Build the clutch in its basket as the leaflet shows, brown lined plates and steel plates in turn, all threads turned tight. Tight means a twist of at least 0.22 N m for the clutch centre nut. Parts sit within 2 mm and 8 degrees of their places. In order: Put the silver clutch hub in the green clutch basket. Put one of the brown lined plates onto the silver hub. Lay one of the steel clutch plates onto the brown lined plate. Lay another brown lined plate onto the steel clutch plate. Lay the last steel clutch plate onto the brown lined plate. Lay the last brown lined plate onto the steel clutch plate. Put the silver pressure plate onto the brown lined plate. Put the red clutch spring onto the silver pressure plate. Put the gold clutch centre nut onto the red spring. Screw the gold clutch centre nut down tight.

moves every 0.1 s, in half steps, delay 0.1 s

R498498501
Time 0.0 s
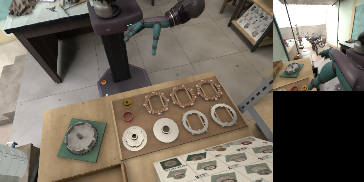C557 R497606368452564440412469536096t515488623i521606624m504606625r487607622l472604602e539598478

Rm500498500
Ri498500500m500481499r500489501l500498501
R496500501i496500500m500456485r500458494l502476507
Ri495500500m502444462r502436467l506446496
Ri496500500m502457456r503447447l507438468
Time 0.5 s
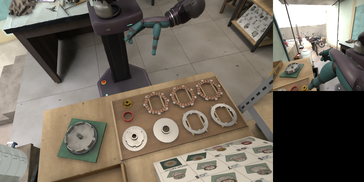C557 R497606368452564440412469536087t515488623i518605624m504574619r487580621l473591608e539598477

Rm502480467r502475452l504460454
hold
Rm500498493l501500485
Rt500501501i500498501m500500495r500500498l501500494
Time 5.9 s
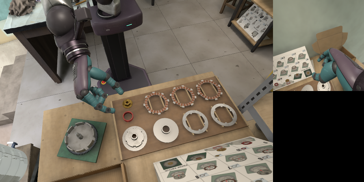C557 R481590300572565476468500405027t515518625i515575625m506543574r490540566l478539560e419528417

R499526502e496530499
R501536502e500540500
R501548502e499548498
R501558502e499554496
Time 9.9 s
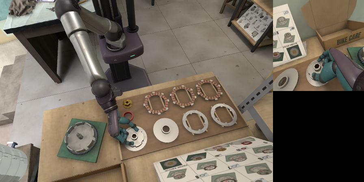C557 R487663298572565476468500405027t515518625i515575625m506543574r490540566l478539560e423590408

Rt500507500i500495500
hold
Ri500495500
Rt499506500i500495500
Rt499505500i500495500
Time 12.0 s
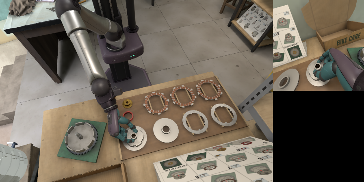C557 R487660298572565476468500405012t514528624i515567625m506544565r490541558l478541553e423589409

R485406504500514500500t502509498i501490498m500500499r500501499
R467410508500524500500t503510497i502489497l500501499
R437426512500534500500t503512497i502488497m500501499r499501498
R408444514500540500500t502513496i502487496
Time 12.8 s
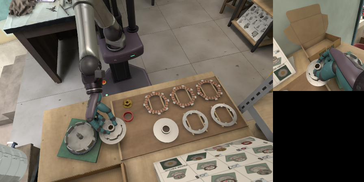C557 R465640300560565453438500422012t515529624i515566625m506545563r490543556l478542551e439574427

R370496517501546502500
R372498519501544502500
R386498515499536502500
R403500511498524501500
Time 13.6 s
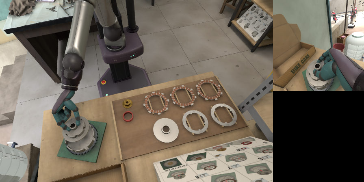C557 R431642303540565435415500447012t515529624i515566625m506545562r490543556l478542551e449572431

hold
hold
R502502493505504503500
R504502486508506506500
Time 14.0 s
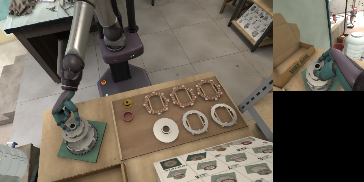C557 R430642303540565435415500447012t515529624i515566625m506545562r490543556l478542551e449572430

R508504479508508506500
R507504481506506505500
R503514489
R501522496
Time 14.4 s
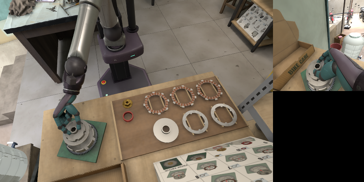C557 R431644300535569437413499451012t515529624i516566625m506545562r490543556l478542551e454574426

R498526501
R499524502
R499514502
hold
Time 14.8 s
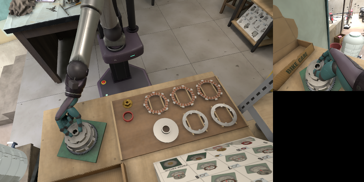C557 R431648299535569437413499451012t515529624i516566625m506545562r490543556l478542551e456575424

hold
Rt503514496
hold
hold
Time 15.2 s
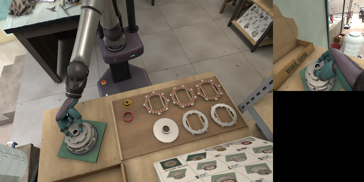C557 R431649299535569437413499451012t516529624i516566625m506545562r490543556l478542551e456575423

R500498500
R500500500
R500504500
R500508500
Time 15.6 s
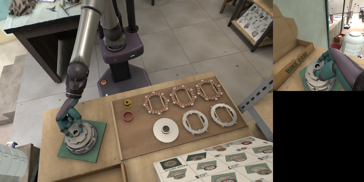C557 R431649299535569437413499451012t516529624i516566625m506545562r490543556l478542551e456575423

R501510502
R501512502
R499512502
R499512502
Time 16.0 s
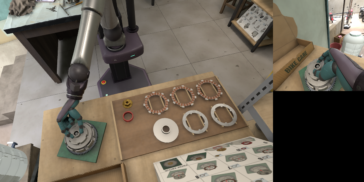C557 R431651299535569437413499451012t516529624i516566625m506545562r490543556l478542551e457575422

R501510502
R501510502
R501510502
R499510502
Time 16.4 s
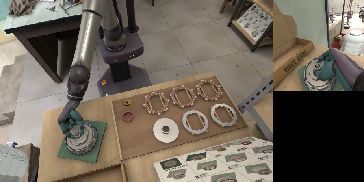C557 R431653299535569437413499451012t516529624i516566625m506545562r490543556l478542551e457576421

R499510502
R499510502
R501512502
R501510502
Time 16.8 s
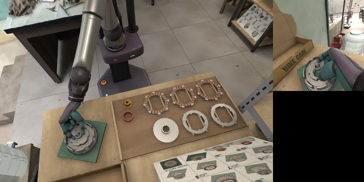C557 R431656299535569437413499451012t516529624i516566625m506545562r490543556l478542551e457577420

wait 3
Rt502510498i501489497
Rt500503499i500496499
Rt500499500i500501500
Rt500497500i500503500
Rt501495500i501505500
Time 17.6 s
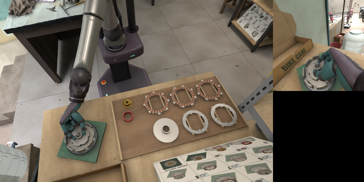C557 R431657299535569437413499451013t515528624i515567625m506545562r490543556l478542551e458577419

Rt500490500i500509500m500499505r500499502l501498502
Rt500492500i500506500m500498507r500498506l500499503
Rt499495500m500499508r500499505l501498506
Rm500500506r500499503l500499504
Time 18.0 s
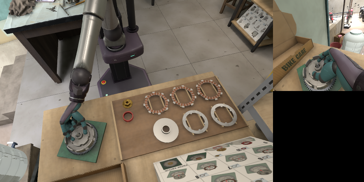C557 R431657299535569437413499451025t516520624i515575625m506544566r490541558l478541553e458577419

R499494502m500500505r500500502
R499476502r500500502l500500502
R499452502r500500502
R499434502r500500502
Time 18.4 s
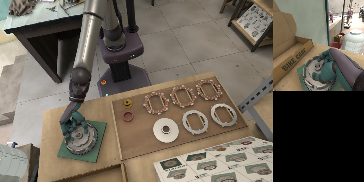C557 R431656299535569437413499451026t515518624i515575625m506543573r490541562l478540557e457577419

R499432502r500500502l500500502
R501450502e484490523
Rr500500502
Rr500499501
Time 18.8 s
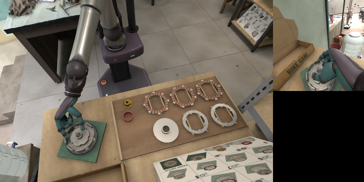C557 R431646299535569437413499451026t515518624i515575625m506543574r490541565l478540559e456574424

hold
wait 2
Rt500497501i500504501
Rt499488501i499514501
Rt500478501i500524500
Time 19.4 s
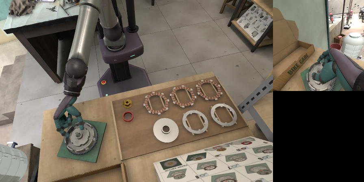C557 R431645299535569437413499451027t515518624i515576626m506543574r490540566l478540560e455574425

Rt500474498i500525497
Rt501481497
hold
Rt500496499
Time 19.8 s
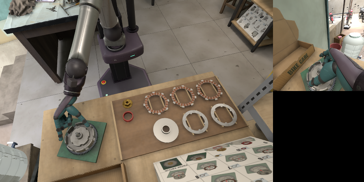C557 R431645299535569437413499451065t515492624i515601625m506543574r490540566l478540560e455574425

hold
hold
R520498513502490506500t500508501i500497500
R542498523501480512500t500511501i500489500
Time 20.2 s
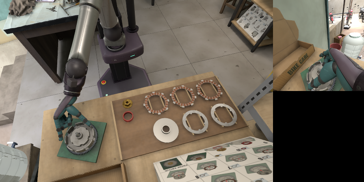C557 R431645299535569437413499451070t515488623i515601625m506543574r490540566l478540560e455574425

R569498538503468518500t500514501
R586498546504462522500t500511497
R594500550505458524500t500512491i500493489
R596500551505458524500t501513483i501489482
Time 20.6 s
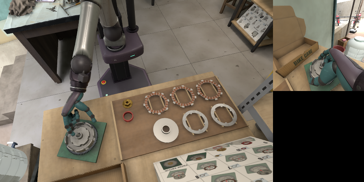C557 R441645304538573444422493438049t515502624i515590625m506543574r490540566l478540560e454572430

R598500551505456524500t501510485i501489483
R598500551507456523500t501511490i501491491
R598502551507456523500t499504498i499501500
R599502553507458523500t500504498i501497499m500500499r500500499l501500499
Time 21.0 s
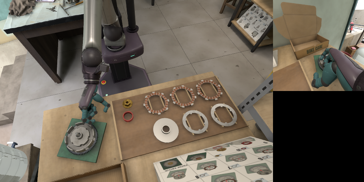C557 R458645313540580456441485421028t516517607i516577608m506543574r490540566l478540560e451570438

R599502553504458522500t500503499i501495499m500500501r499500500l501499500
R601500552504458522500i501497499
R598500551505456524500t500503500i500496500m500500501r500500501
R600500550507456523500
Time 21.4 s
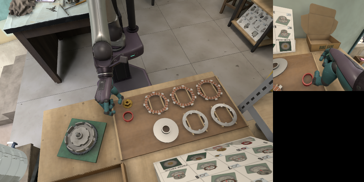C557 R474646322538587468465481408021t516521606i517572607m506543574r490540566l479539559e450569443

R598502551507456523500
R601500552507456523500t500498500i500498500
R599500553505456524500t501501499i501496499m500500498r500501498l500501499
R601500552505458524500t500499500i500499500m500500499r500501500l500501500
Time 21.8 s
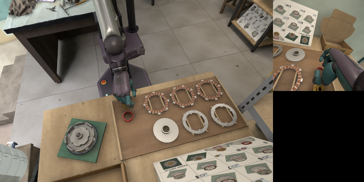C557 R491647331531593480492482402019t516523606i517570607m506543575r490540566l479539560e450569446

R600504550504458522500t501504499i501496499m500500498r500500498l500501499
R601506552506458521500t500501501i499502501m500500501r500500501l500500501
R598510551507456523500e495506470
R598512551507456523500e497508461
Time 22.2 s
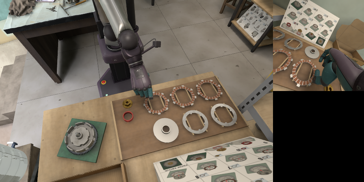C557 R508648340522597490519485403016t517525606i518567607m506543573r490540565l479540559e450569445

R598520551505456524500i500501500e501510452
R596526551504458522500
R592538550504458522500
R586546546506462521500
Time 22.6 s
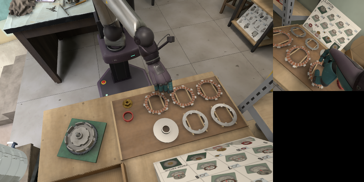C557 R524651349510599497545493411017t517524607i517570608m506543574r490540566l479539560e451570437

R567552537504474515500
R548550528502486508500
R523536516
hold
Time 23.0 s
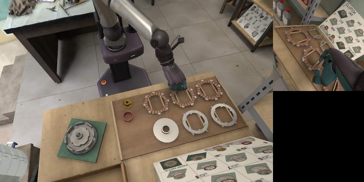C557 R537659356500600500560501420017t517524607i517570608m506543574r490540566l479539560e455573428

hold
hold
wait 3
R496498499
hold
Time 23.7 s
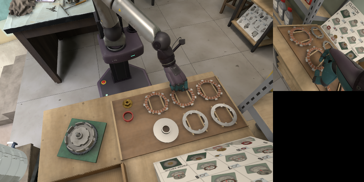C557 R538662357500600500561500420017t517524607i517570608m506543574r490540566l479539560e456573427

hold
hold
R499510502
R499524504499502498500
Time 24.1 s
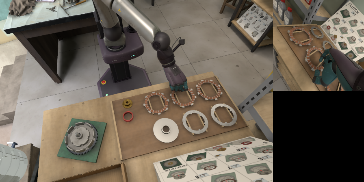C557 R538662356500600500561500420017t517524607i517570608m506543574r490540566l479539560e456573427

R497538505
R499540504
R497534503
R499524502
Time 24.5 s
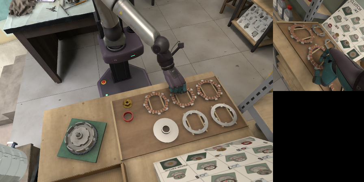C557 R538668357501600500560500420017t517524607i517570608m506543574r490540566l479539560e457574426

hold
hold
hold
Rt501505500i501495500
hold
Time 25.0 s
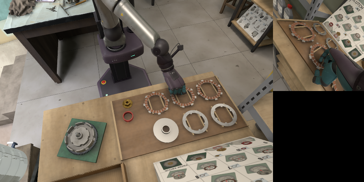C557 R538670357501600500560500420017t517524607i517570608m506543574r490540566l479539560e458574425

hold
Ri500495500
Rt500501500i500495500
Rt500501500i500495500
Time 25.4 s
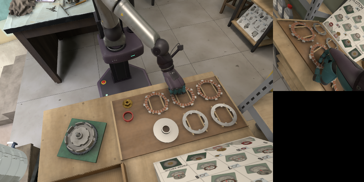C557 R538670357501600500560500420010t518529607i518564608m506543574r490540566l479539560e458574425

Rt500503500i501495500
R498500501t500501500i500499500
Rt500502498i500498498m500500499r500500499l500500499
Ri500498498m500500497r500500497l500500497
Rt500504498i501496498l501500497
Rt500503499m500500497r500500497
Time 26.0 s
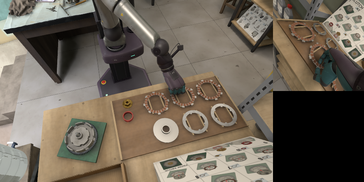C557 R538670357501600500560500420006t518531606i518561607m506543573r490540565l478539559e458574425

Rm500500497r500500497l501501498
Rm500500497l500500498
Rm500500497r500500497l500500498
hold
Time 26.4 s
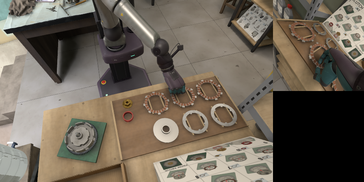C557 R538670357501600500560500420006t518532606i518561608m506543569r490540561l479540556e458574425

R499498502m500501498r499501498l500501498
R499484502
R498464501
R498434501
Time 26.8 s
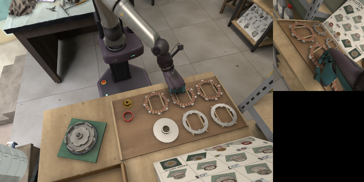C557 R538669357500600500560500420006t518532606i518561608m506544567r490541559l478541553e458574425

R494412500
R481404493498502501500
R460412485498506501500
R429430471496514499500e471488544
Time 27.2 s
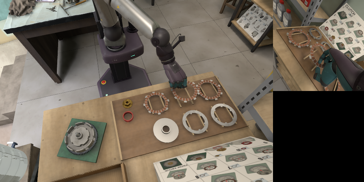C557 R536655356500600500559499419006t518532606i518561608m506544566r490541559l478541553e455572430

R401446460495522497500
R380464452493528498500
R372478448493530498500
R369488444491530498500
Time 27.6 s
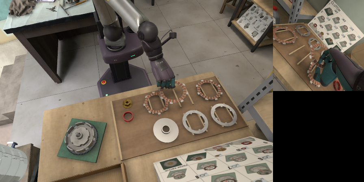C557 R520647349501600496549496413006t518532606i518561608m506544566r490541559l478541553e450570438

R367496445491530498500
R367498445491530498500
R368500447493532498500
R368500447494532500500
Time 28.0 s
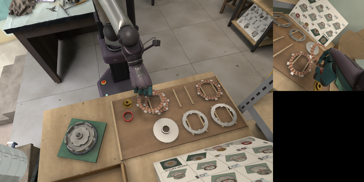C557 R498646339501600491532491406006t518532606i518561608m506544566r490541559l478541553e449569444

R367500445491532498500
R367500445491530498500
R367500445491530498500
R368500447492532500500
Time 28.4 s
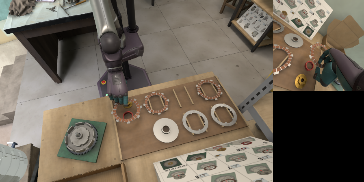C557 R476646329501599487514487402006t518532606i518561608m506544566r490541559l478541553e448569444

R370500446492532500500
R370500446491532498500e476508469
R370500446491530498500e473510464
R375500449491526498500e470512463
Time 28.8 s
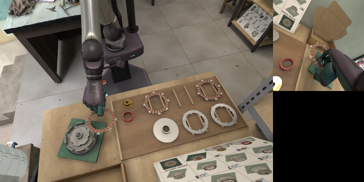C557 R454646320499599483496483402006t518532606i518561608m506544566r490541559l478541553e445570439

R388506453494522500500t501501500r500501500e474514462
R413522465
R439538476
R466548489498502501500
